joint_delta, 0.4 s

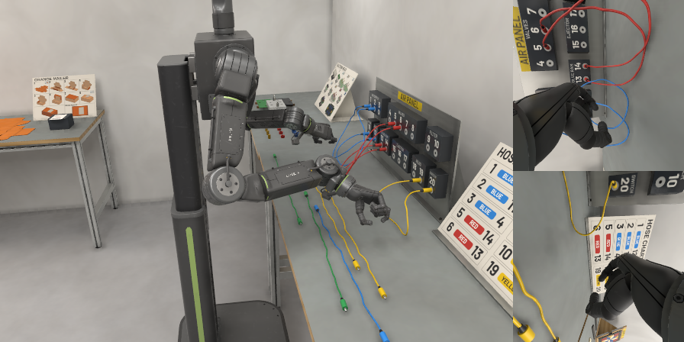R joints -19 32 -6 118 -27 -61 12, 412 -395 97, 14 -72 -68, 99 11 8, 13, tips 14 22 91, 14 57 92, 6 37 62, -8 34 56, -18 33 51. L joints -9 31 -27 123 -27 -68 6, 431 251 107, 31 64 -71, -92 40 -4, 14, tips 14 -21 90, 14 -58 91, 6 -37 62, -8 -34 56, -18 -33 50. Torso joints 880. Base. Camera 18 -1386 687, 7 92 -38, 99 -10 -5

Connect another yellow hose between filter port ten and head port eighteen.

R513448482433428509546499t500500500i500500500m500500500r500500500l500500501 L502270504344239439588500t500500500i500500500m500500500l500500500 B500500500
